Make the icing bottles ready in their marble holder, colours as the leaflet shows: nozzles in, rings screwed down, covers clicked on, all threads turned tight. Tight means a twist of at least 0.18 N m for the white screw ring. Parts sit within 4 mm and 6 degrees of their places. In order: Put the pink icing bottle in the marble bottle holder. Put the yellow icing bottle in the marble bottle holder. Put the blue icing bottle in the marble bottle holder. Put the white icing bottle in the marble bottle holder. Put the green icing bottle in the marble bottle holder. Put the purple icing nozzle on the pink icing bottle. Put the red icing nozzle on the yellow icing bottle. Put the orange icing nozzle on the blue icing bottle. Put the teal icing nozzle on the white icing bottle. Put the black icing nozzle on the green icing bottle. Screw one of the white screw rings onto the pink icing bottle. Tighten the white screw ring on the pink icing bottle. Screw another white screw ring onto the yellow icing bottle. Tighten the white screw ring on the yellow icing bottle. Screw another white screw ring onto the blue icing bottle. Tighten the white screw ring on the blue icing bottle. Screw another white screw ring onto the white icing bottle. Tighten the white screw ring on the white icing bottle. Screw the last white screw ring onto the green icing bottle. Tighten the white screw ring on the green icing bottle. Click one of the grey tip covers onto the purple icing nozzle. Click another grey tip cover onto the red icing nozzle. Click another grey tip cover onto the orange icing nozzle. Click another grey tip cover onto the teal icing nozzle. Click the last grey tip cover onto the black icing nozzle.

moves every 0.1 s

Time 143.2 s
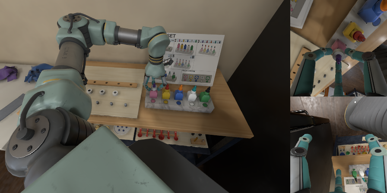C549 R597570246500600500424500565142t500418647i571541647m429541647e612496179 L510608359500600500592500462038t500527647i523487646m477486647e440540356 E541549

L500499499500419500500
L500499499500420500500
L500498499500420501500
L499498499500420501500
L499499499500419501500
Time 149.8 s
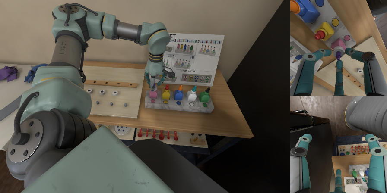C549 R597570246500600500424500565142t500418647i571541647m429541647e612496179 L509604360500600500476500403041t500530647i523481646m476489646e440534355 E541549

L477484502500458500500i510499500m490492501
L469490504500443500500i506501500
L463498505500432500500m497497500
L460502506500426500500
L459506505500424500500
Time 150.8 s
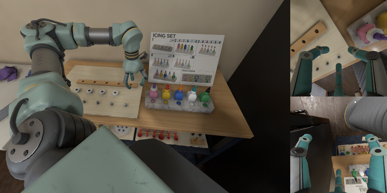C549 R597570246500600500424500565142t500418647i571541647m429541647e612496179 L483605364500600500600500493057t500536647i531482647m468482646e416542347 E541549

L460509506500422500500
L460510505500423500500
L461510505500423500500
L461511505500423501500
L462513505500423501500
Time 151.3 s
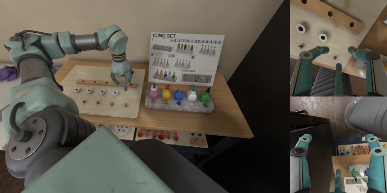C549 R597570246500600500424500565142t500418647i571541647m429541647e612496179 L469609367501600500560500580057t500536647i531482647m468482646e405549340 E541549

L463515505500423501500
L465517504500423500500
L468519504501423500500
L474520503500423500500
L480521502500425500500
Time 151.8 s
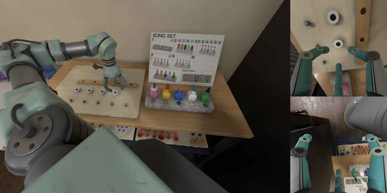C549 R597570246500600500424500565142t500418647i571541647m429541647e612496179 L457617369500600500467500594057t500536647i531482647m468482646e397553333 E541549

L487519501500434500500
L493517500500446500500
L496511499500464500500
hold
hold
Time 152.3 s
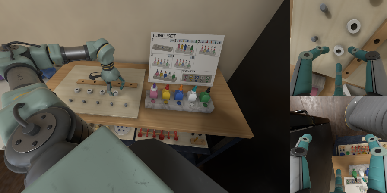C549 R597570246500600500424500565142t500418647i571541647m429541647e612496179 L454622369500600500421500561057t500536647i531482647m468482646e395554332 E541549

L500499498
hold
hold
L500504499t500495500i496502500m504502500
L500509499i496503500
L500515499t500494500i496503500m504502500
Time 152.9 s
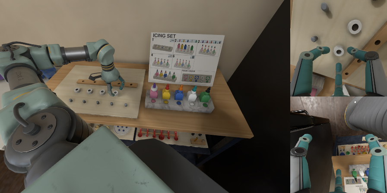C549 R597570246500600500424500565142t500418647i571541647m429541647e612496179 L454623369500600500420500560051t500533647i529483647m470483646e395554332 E541549

L500516499t500494500i496503500m504502500
L500514499t500495500i496503500m504502500
L500510499t500495500i496502500m504502500
Lt500495500i495502500m504502500
L500502499t500495500i495502500m504502500
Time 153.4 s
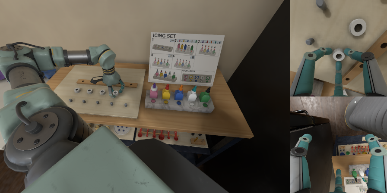C549 R597570246500600500424500565142t500418647i571541647m429541647e612496179 L454629369500600500420500560037t500525647i523487647m476486646e396554332 E541549

Lt500495500i496503500m504502500
Lt500495500i496503500m504502500
Lt500499500i500501500m504503500
L501496499t500496498i494503498m505503498
L503483498500498501500t500491496i488506494m510506495
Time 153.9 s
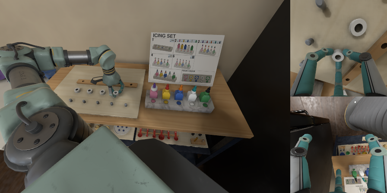C549 R597570246500600500424500565142t500418647i571541647m429541647e612496179 L454629369500600500420500560030t500521647i520488647m479488647e396554332 E541549

L508467497500495501500t500487494i483509492m515508493
L520452496500492500500m514508493
L533446493500489500500i485509493
L547447491500487500500
L556453489500485500500
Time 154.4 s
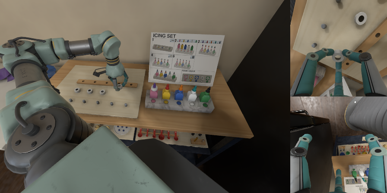C549 R597570246500600500424500565142t500418647i571541647m429541647e612496179 L464613368500600500414500550028t500520646i519489646m479488646e399552336 E541549

L563459488500485500500i485508493
L567465488500485500500e552481535
L569468487500485500500
L569469487500485500500
L569470487500485500500
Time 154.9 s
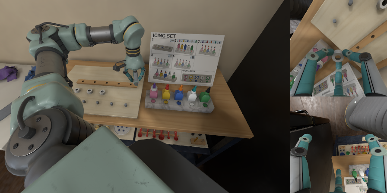C549 R597570246500600500424500565142t500418647i571541647m429541647e612496179 L489600364500600500405500533028t500520646i519489646m479488646e418546348 E541549

L570470486500485500500
L571471487500485500500
L571473487500485500500
L570479487500485499500
L567487487500485499500
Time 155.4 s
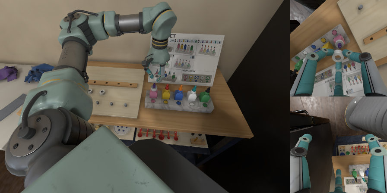C549 R597570246500600500424500565142t500418647i571541647m429541647e612496179 L515591360499600500401499514028t500520646i519489646m479488646e442540356 E541549

L554501489500487499500
L538512492500490500500
L521514495500493500500
hold
hold
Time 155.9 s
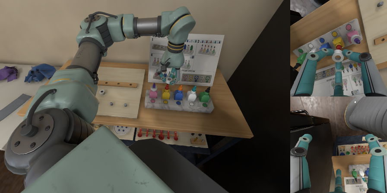C549 R597570246500600500424500565142t500418647i571541647m429541647e611496179 L527594357499600500400499502028t500520646i519489646m479488646e457541358 E541549

hold
hold
Li485507493m515507493
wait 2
L497503500
L496507500
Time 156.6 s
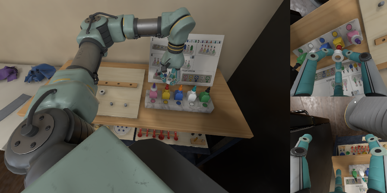C549 R597570246500600500424500565142t500418647i571541647m429541647e612496179 L527594357500600500400500502028t500519646i519489646m479488646e457542358 E541549

L496515500
L497521500
L498523500
L498521499
L499517499
